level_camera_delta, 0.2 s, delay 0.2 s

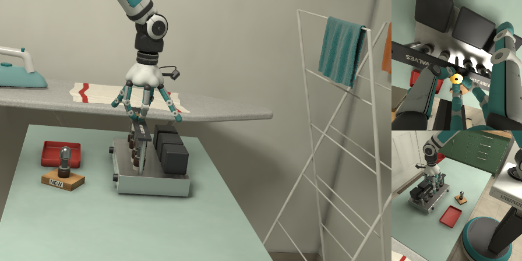R -97 424 1527, -1 100 0, -35 0 -94, 21, tips 0 -19 146, 104 -34 137, 11 15 146, -11 14 147, -99 -32 141. Camera 603, 4 28 96, 99 -14 0

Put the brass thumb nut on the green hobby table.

R500499500500401499485t500510494i496501504m496493496r507492495l499500499
